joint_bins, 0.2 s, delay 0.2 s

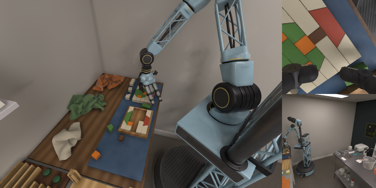R joints 32 35 52 130 -44 39 -122, 518 101 78, -6 1 -100, -99 9 6, 31, tips 0 -28 158, 30 124 157, 0 26 161, -30 122 160. Torso joints 514. Camera 16 606 687, 56 -51 -65, -66 -75 3

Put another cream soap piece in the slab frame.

133 136 117 109 134 134 134 52 128 128 128 128 128 128 128 128 128 128 128 128 128
